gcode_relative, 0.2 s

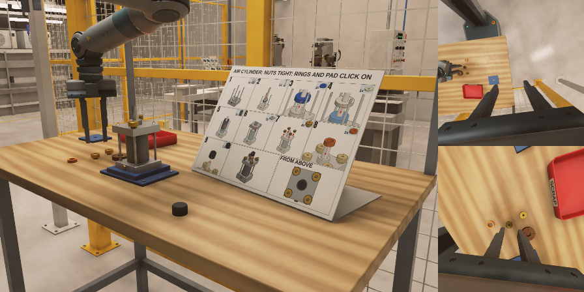R 501 -26 905, -1 -1 -100, 83 -55 0, 36. L 560 383 1296, -1 0 -100, -1 100 0, 70. Base. Camera -100 -953 1140, 76 60 -24, 62 -79 -1

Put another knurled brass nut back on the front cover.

T1 G91 G1 X-0.4 Y5.4 Z-9.8 A0.0 B-0.1 C10.3 S35.8
